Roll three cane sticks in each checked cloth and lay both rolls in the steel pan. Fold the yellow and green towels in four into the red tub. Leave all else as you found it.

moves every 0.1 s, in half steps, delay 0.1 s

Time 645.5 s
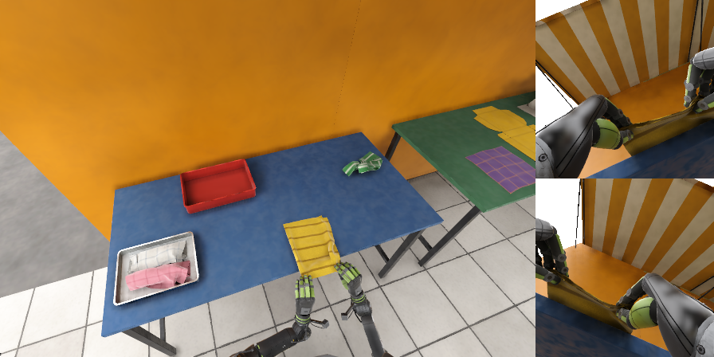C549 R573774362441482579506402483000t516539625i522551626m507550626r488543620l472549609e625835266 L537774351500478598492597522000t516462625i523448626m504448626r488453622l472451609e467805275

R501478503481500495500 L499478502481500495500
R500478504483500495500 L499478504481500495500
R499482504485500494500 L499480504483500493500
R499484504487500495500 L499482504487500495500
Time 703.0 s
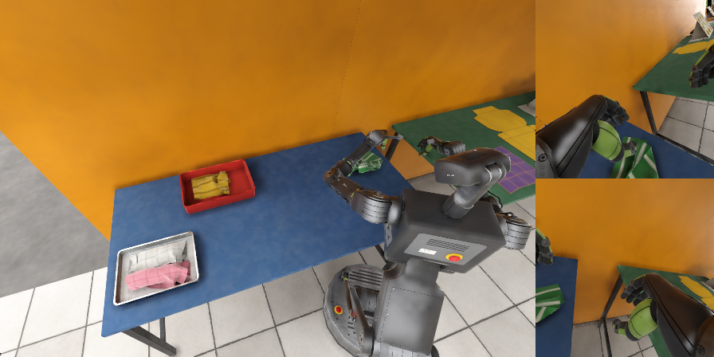C549 R711742513480593532527474593040t515519624i521574625m504574625r487575621l472577609e744741415 L662741527539591513472526407040t515481624i521426626m504426625r488426621l472424609e580735456

hold
hold
hold
hold
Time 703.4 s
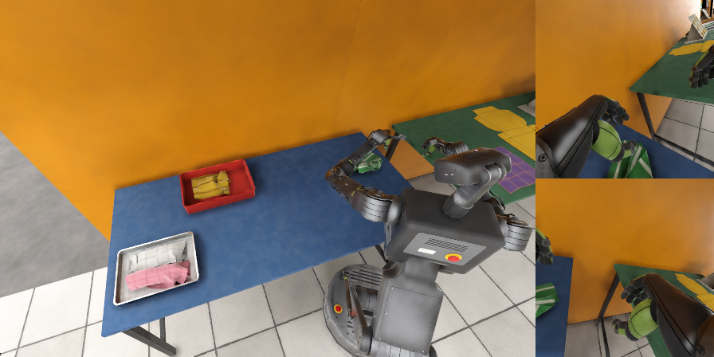C549 R713742512481593532529474592040t515519624i521574625m504574625r487575621l472577609e744741414 L664741527539591513471526408040t515481624i521426626m504426625r488426621l472424609e581735457

R509494488502500501500 L497502501499500504500t500503500i500497500m500497501r500497500l500497500
R518488475504498501500 L496508505498500506500
R532484461505498504500 L494514510498498510500l500497500
R540482451505498504500 L492518514497498514500t500501500m500499500
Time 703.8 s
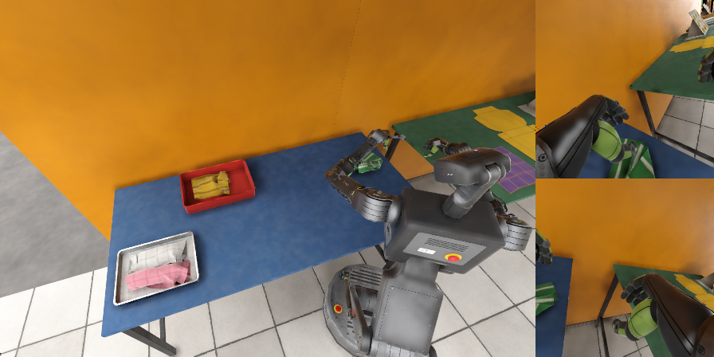C549 R716740509480592534528472592040t515519624i521574625m504574625r487575621l472577609e746741412 L663743528537592512470523407045t515483624i521424626m504424626r488423621l472421609e582734458

R544480448507498505500 L492520516495498513500
R542480448506498507500 L490522515495498513500
R542480448504498506500 L490520515496498516500
R541478449505496504500 L490520515496498516500
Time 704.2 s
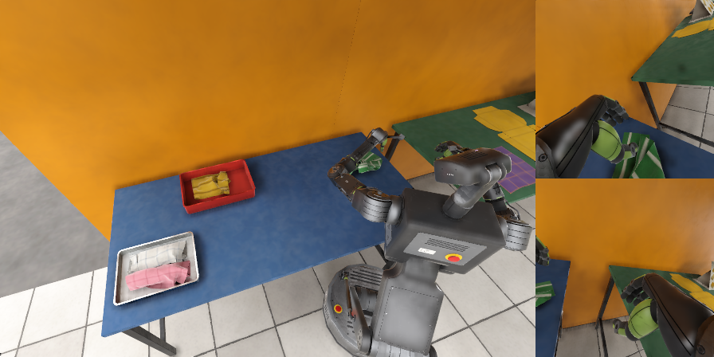C549 R725736498476589538528469591040t515519624i521574625m504574625r487575621l472577609e755744402 L661748532527596509470517406046t515484624i521423626m504423626r488423621l472420609e584733459

R541478449507496505500 L490522515497500514500
R542480448507498505500 L489522517495498513500
R542480448507498505500 L490522515495498513500
R541480449507498505500 L490520515497498514500
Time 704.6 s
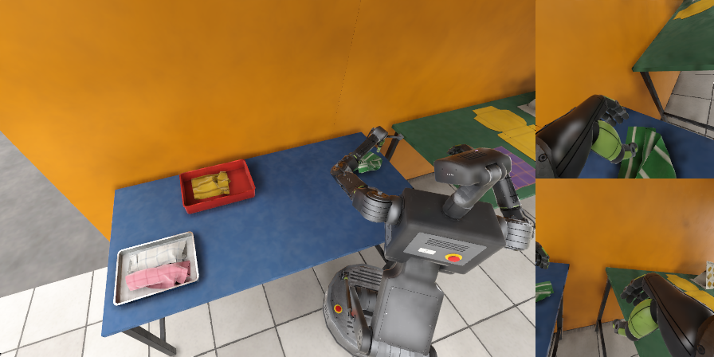C549 R734732488472587541527466590040t515519624i521574625m504574625r487575621l472577609e763744390 L658753536516599505469510405046t515484624i521423626m504423626r488423621l472420609e588730461

R541480449504498506500 L489520517496498516500
R541480449504496506500 L489522517496498516500
R535480454505496504500 L490520513498498512500
R530484462506498502500 L489514511498498510500
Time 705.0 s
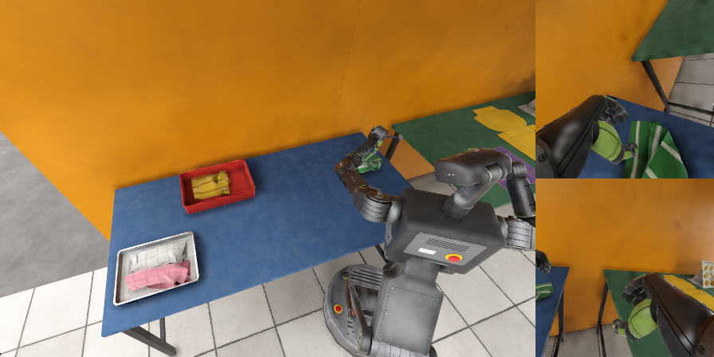C549 R744728476467584544527463589040t515519624i521574625m504574625r487575621l472577609e770741373 L656759539504600502470503405046t515484624i521423626m504423626r488423621l472420609e593728463

R520488471e515488463 L493510508497500507500
R514490480501500503500 L493508506498500506500
R506492490
hold
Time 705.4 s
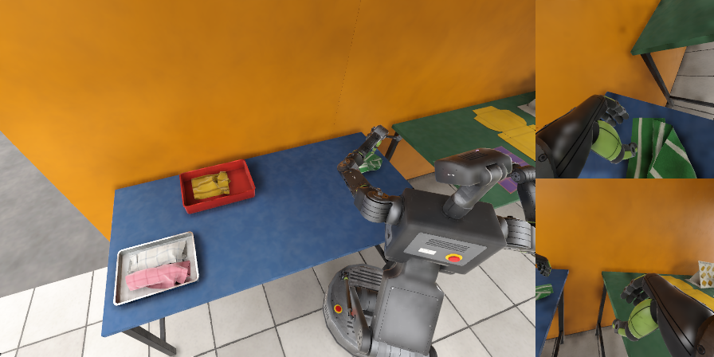C549 R747726472466582546527462588040t515519624i521574625m504574625r487575621l472577609e772740368 L655761541500600500470500405046t515484624i521423626m504423626r488423621l472420609e595727463

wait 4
L496498499
hold
hold
hold
L498504499
L499510497
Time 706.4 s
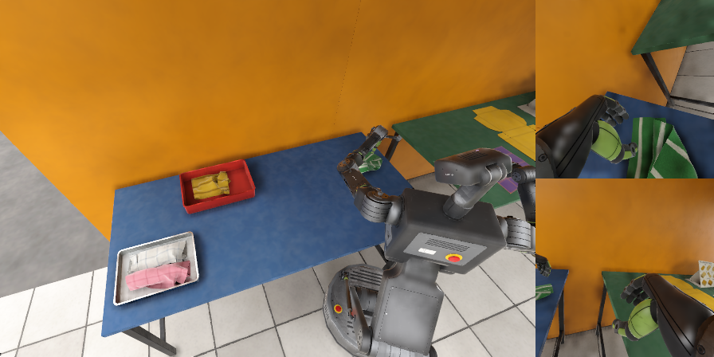C549 R747726472466582546527462589040t515519624i521574625m504574625r487575621l472577609e773740367 L654761541500600500470500405046t515484624i521423626m504423626r488423621l472420609e595727463

L499516497
L499520497
L500524496
L500524496
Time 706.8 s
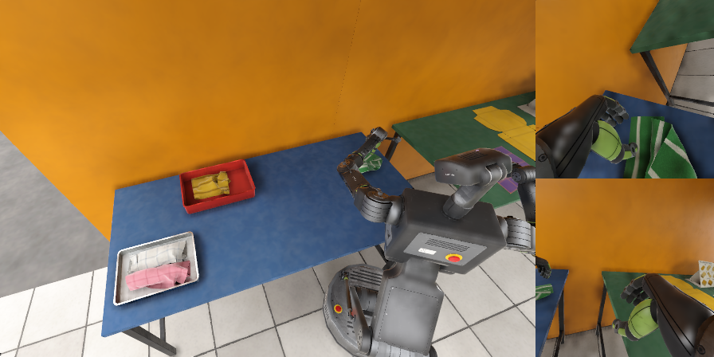C549 R747726472466582546527462589040t515519624i521574625m504574625r487575621l472577609e773740367 L654765541500600500470500405046t515484624i521423626m504423626r488423621l472420609e595728463

L499524497
L499522497
L501520496
L501516496
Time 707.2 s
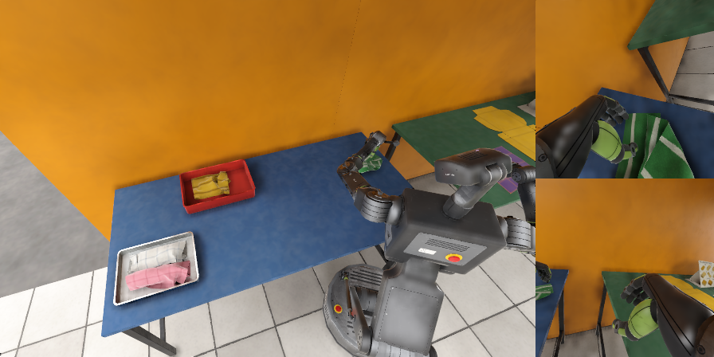C549 R747726472466582546527462589040t515519624i521574625m504574625r487575621l472577609e773740367 L655771540500600500470500405046t515484624i521423626m504423626r488423621l472420609e596731461

L499512497
L496508499
hold
hold
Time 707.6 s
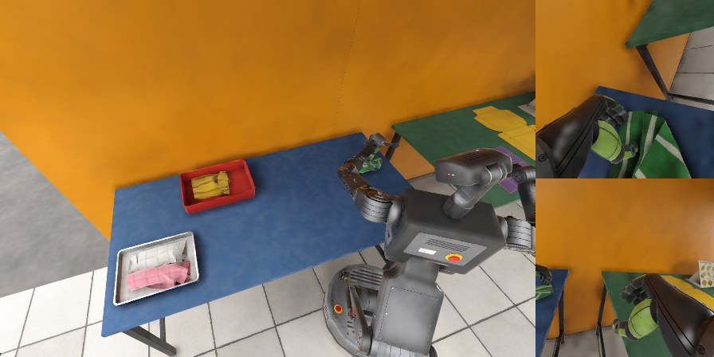C549 R747726472466582546527462589040t515519624i521574625m504574625r487575621l472577609e773740367 L655774540500600500470500405046t515484624i521423626m504423626r488423621l472420609e596732461

hold
L499500497
L499502497
L499504497
L498504499
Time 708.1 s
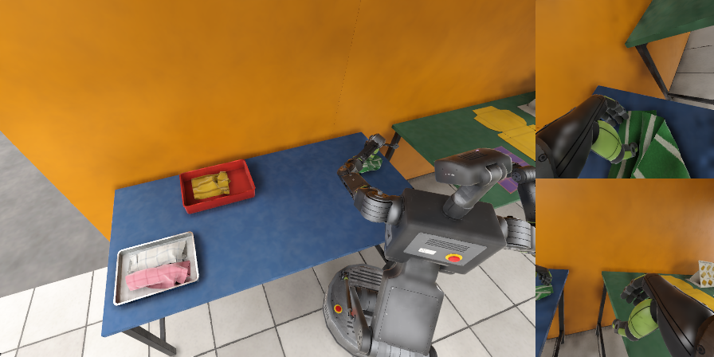C549 R747726472466582546527462589040t515519624i521574625m504574625r487575621l472577609e773740367 L655774540500600500470500405046t515484624i521423626m504423626r488423621l472420609e596732461

L498506499
L498504499
L496504499
Lm500499500
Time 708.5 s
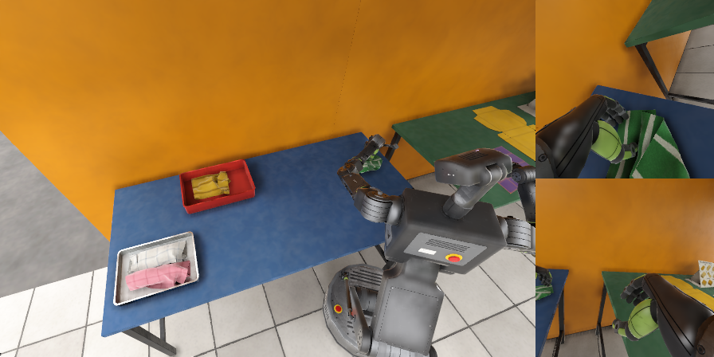C549 R747726472466582546527462589040t515519624i521574625m504574625r487575621l472577609e773740367 L655775540500600500470500405046t515484624i521423626m504423625r488423621l472420609e596733461

hold
R498498499 Li499499500
hold
L498504499t500495500i500505500m500505500r500505500l500506500
L499504502
L499504504m500505500l500506500
L500506506t500495500i500506500m500505500r500505500l500505500
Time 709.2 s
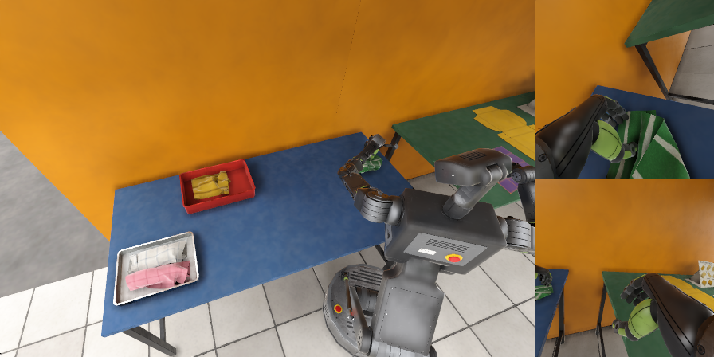C549 R747726472466582546527462589040t515519624i521574625m504574625r487575621l472577609e773740367 L655775541500600500470500405041t515482624i521426626m504426625r488426621l472425609e597733461

L500506506i500506500m500505500l500506500
L500506506t501495500i500505500m500505500r500504500
L498506506t501494500i500506500m500505500r500504500l500505500
L499506504t501494500i500506500m500505500r500504500l500505500
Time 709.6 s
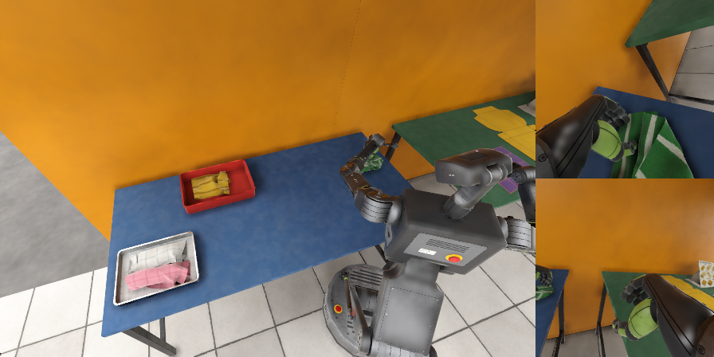C549 R747726471466582546527462589040t515519624i521574625m504574625r487575621l472577609e773740367 L656775542500600500470500405032t514480625i521432626m504432625r488431621l473431609e599732461

L498506506t501493500i500505500m500505500r500504500l500505500
L500506506t500493500i500506500m500505500r500504500l500505500
L500506506t500493500i500506500m500505500r500504500l500505500
L500506506t500492499i500506500m500505500r500504500l500505500
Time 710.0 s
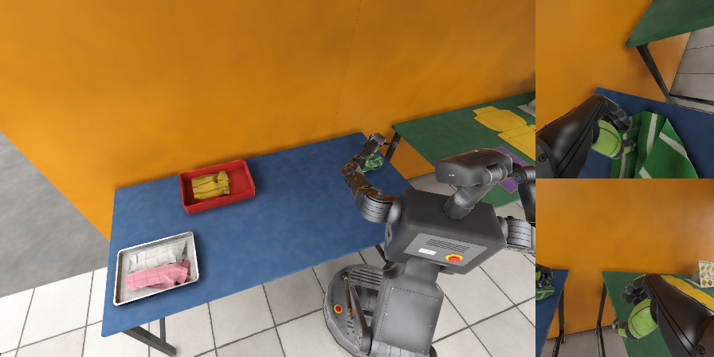C549 R747726471466582546527462589040t515519624i521574625m504574625r487575621l472577609e773740367 L656775544500600500470500405020t515474625i521440626m504439625r488436621l473437609e601730462

L498506506t501492499i500506500m500505500r500505500l500505500
L498506506t501492499i500506500m500505500r500505500l500505500
L499506504t500494500i500506500m500505500r500505500l500505500
L499504504t500495500i500505499m500505500r500505500l500505500
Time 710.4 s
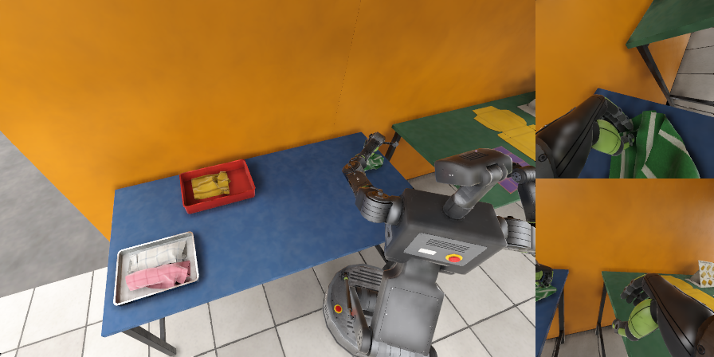C549 R747726472466582546527462589040t515519624i521574625m504574625r487575621l472577609e773740367 L657776545500600500470500405007t515467624i521447626m504445625r488441621l473443609e602730462

L499504504t500495500i500505499m500505500r500505500l500505500
L500506506t500493500m500505500r500505500l500505500
Lt500493499m500505500r500505500
L497506501t500491499r500505500
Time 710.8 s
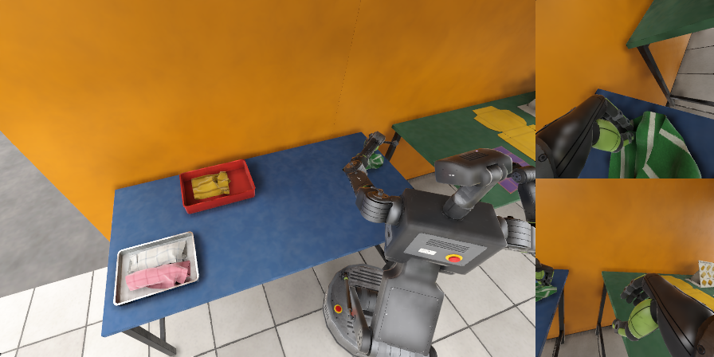C549 R747726471466582546527462589040t515519624i521574625m504574625r487575621l472577609e773740367 L657775547500600500470500405000t515465626i521451625m504451625r488448622l472450609e605728462

Lt501489497i499505498m500502499r500504500
Lt502478492i498511496m501504497r500503500
Lt504468486i498516493m501507496
Lt504467485i498518492m501508496
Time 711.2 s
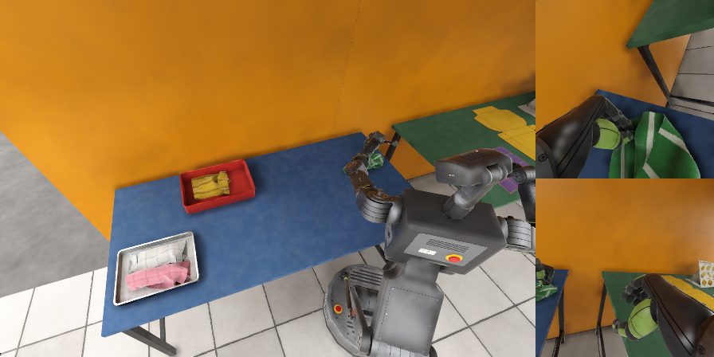C549 R747726471466582546527462589040t515519624i521574625m504574625r487575621l472577609e773740367 L657775547500600500470500405000t515462625i521450625m504452625r487453622l473451609e605728462

hold
hold
L498496499
L496490499
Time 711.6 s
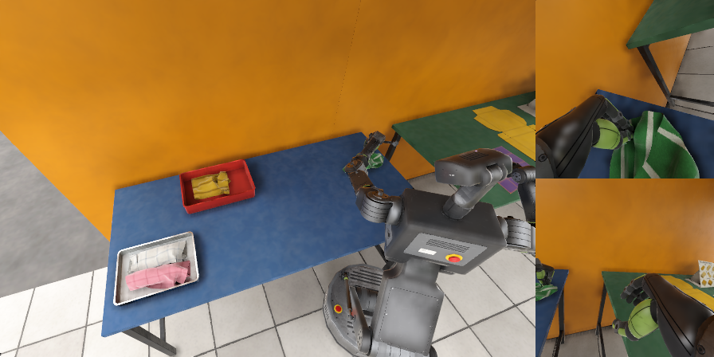C549 R747726472466582546527462589040t515519624i521574625m504574625r487575621l472577609e773740367 L657775547500600500470500405000t515462625i521452625m504452626r487453622l473451609e605728462

L496480499
L496470499m501509495
L497464497
L498464495m500509495
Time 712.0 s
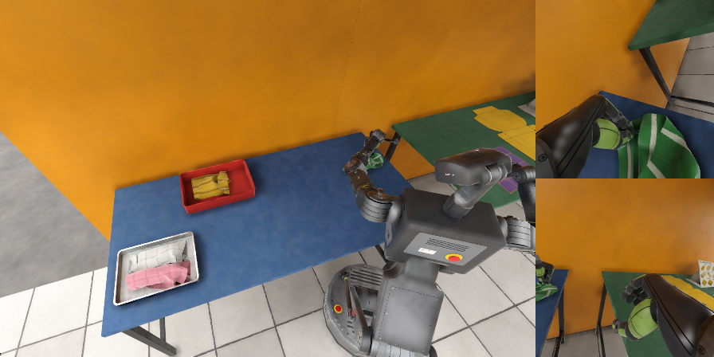C549 R747726472466582546527462589040t515519624i521574625m504574625r487575621l472577609e773740367 L657771547500600500470500405000t515461625i521452625m506452626r487453622l473451609e604727463

L496466494
L493468491
L490470487
L491472486
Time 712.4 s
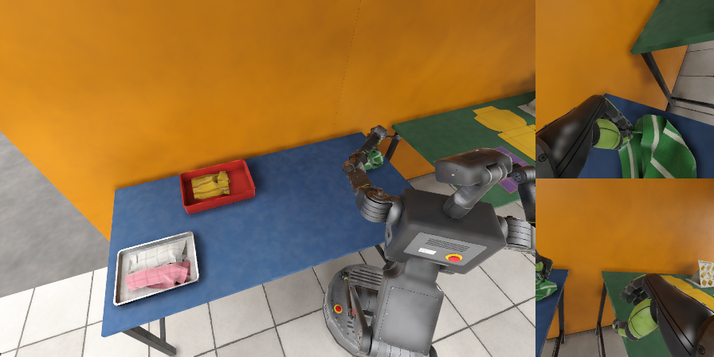C549 R747726472466582546527462589040t515519624i521574625m504574625r487575621l472577609e773739367 L656764545500600500470500405000t515461625i521452625m504452625r487453622l473451609e600726464

L491476486
L491480486
L492486488
L495490492
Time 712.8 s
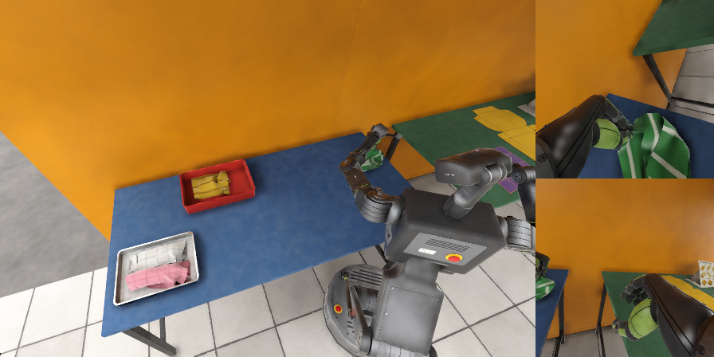C549 R747726472466582546527462589040t515519624i521574625m504574625r487575621l472577609e773739367 L655760543500600500470500405000t515461625i521452625m504452625r487453622l473451609e598726464

hold
L496496499
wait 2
L499496497
L498488495501500498500
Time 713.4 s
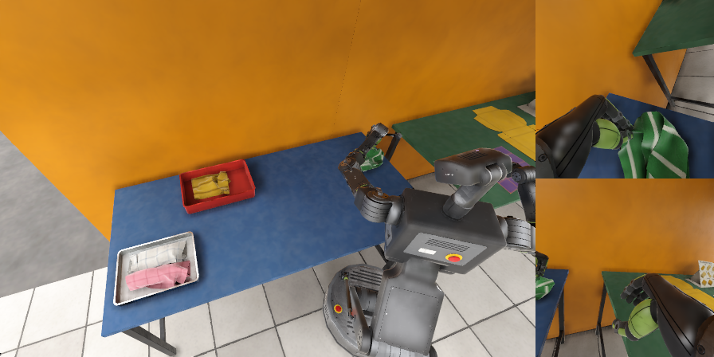C549 R747726472466582546527462589040t515519624i521574625m504574625r487575621l472577609e773740367 L654759542500600500470500405000t515461625i521452625m504452625r487453622l473451609e597726464

L497476492503500497500
L496462488504498495500
L498452484505498493500
L496448483505498493500
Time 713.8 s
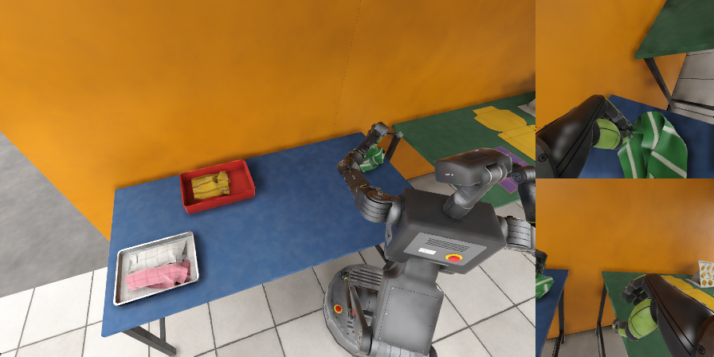C549 R747726472466582546527462589040t515519624i521574625m504574625r487575621l472577609e773740367 L655753541503600502471503404000t515461625i521452625m504452625r487453622l473451609e594725464

L496448483507498494500
L496450481507498492500
L496450481505500491500e480490501
L495450481505500493500e482488502
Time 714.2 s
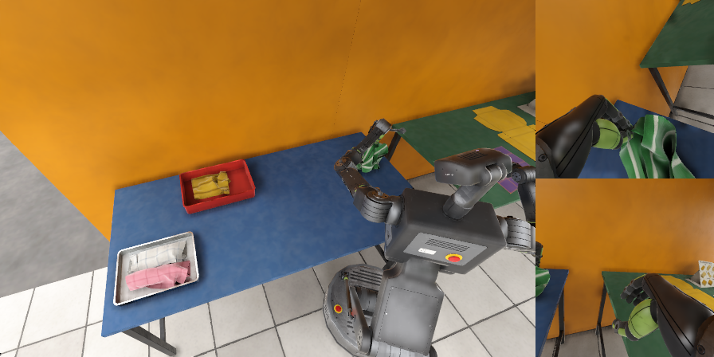C549 R747726472466582546527462589040t515519624i521574625m504574625r487575621l472577609e773740367 L654742537508599507472509404000t515461625i521452625m504452625r487453622l473451609e589724464

L495448481505498493500e485490501
L495450479505500491500e485492501
L496450477507502492500
L496450477507502492500t504468485
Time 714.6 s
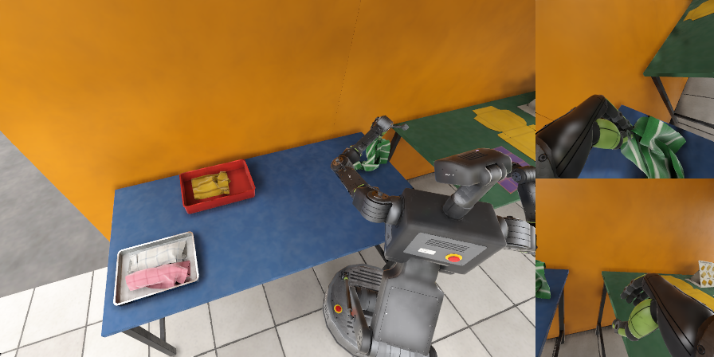C549 R747726472466582546527462589040t515519624i521574625m504574625r487575621l472577609e773740367 L654733534513599511473514405000t515461625i521452625m504452625r487453622l473451609e587722464

L496450477505502491500
L494452476505502491500
L495454474508502490500
L495452474508502490500
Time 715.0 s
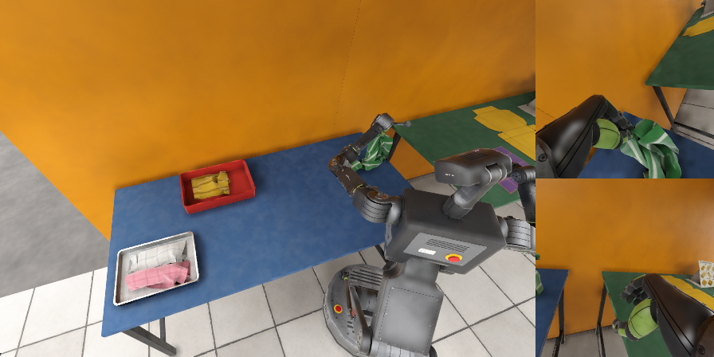C549 R747726472466582546527462589040t515519624i521574625m504574625r487575621l472577609e773740367 L654722530519597516473521406000t515461625i521452625m504452625r487453622l473451609e583721463

L495454474507502492500
L495452474507502492500
L496452473505502491500
L496454473505502491500
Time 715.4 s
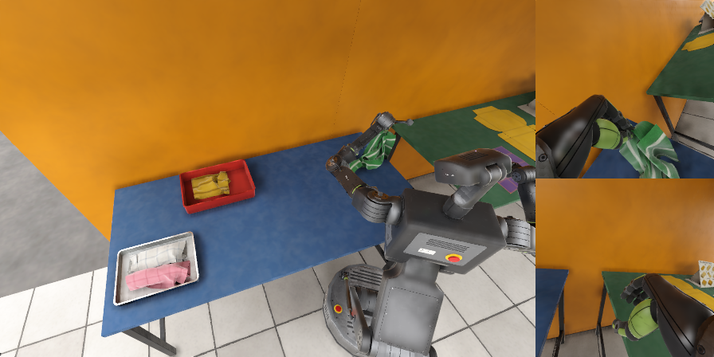C549 R747726472466582546527462589040t515519624i521574625m504574625r487575621l472577609e773740367 L653711524526594522473529408000t515461625i521452625m504452625r487453622l473451609e580719463

L496454473508502490500
L494454472508502490500
L495454470507502492500
L495456470507502492500e489486500
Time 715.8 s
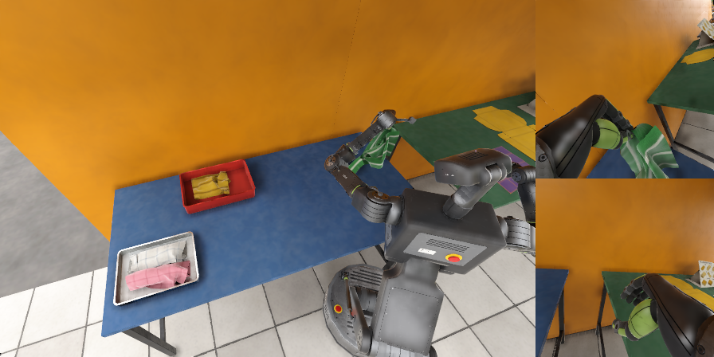C549 R747726472466582546527462589040t515519624i521574625m504574625r487575621l472577609e773740367 L653701518532591527474536410000t515461625i521453625m504452625r487453622l473451609e578718463

L495456470507502492500
L495456468507504492500
L495456468506504490500
L493458467506502490500
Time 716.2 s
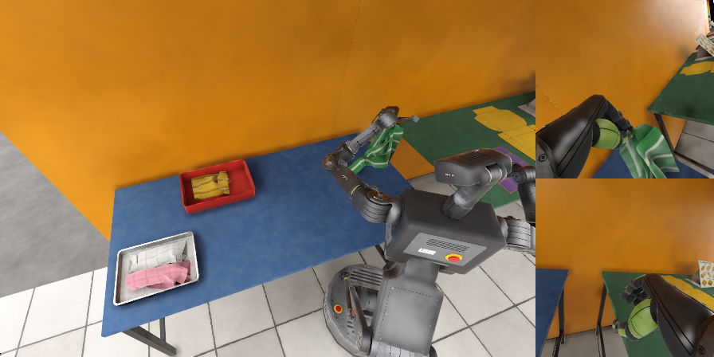C549 R747726472466582546527462589040t515519624i521574625m504574625r487575621l472577609e773740367 L652692512538587531474542413000t515461625i521453625m504452625r487453622l473451609e576716463

L493458467507502492500
L496462471507502494500
L497468475505502493500
L497476480504502495500
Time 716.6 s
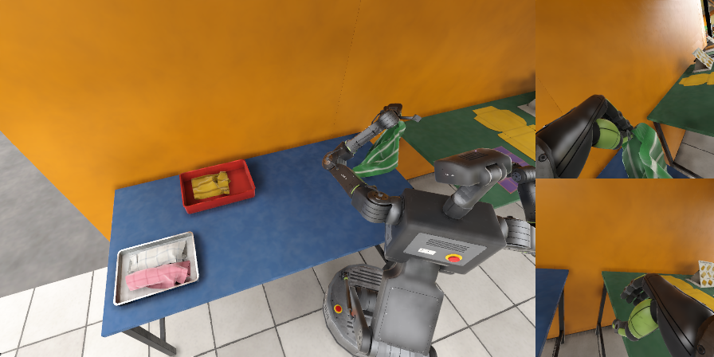C549 R747726472466582546527462589040t515519624i521574625m504574625r487575621l472577609e773740367 L652683506544583535476548416000t515461625i521453625m504452625r487453622l473451609e576714463

L497484486503500497500
L497490492501500498500
hold
hold
